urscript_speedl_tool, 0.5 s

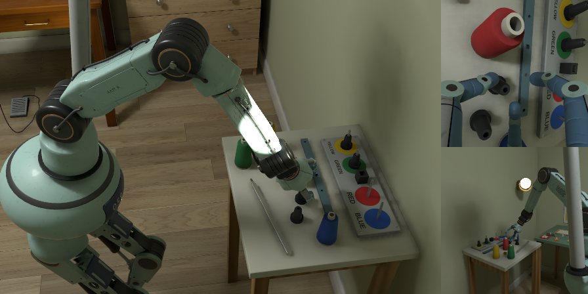R 234 1131 990, 40 82 41, 91 -29 -31, 48, tips 0 -32 146, 28 16 147, -27 16 146. Base. Camera 1198, 0 71 71, 100 0 0

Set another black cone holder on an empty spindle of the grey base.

speedl(in_tool([-0.028, -0.014, 0.045, 0.01, 0.00, -0.01]), a=5)
rq_move(168)
set_thumb([0.000, 0.000, 0.000])
set_index([0.000, 0.000, 0.000])
set_middle([0.000, 0.000, 0.000])
set_base([0.000, 0.000, 0.000])
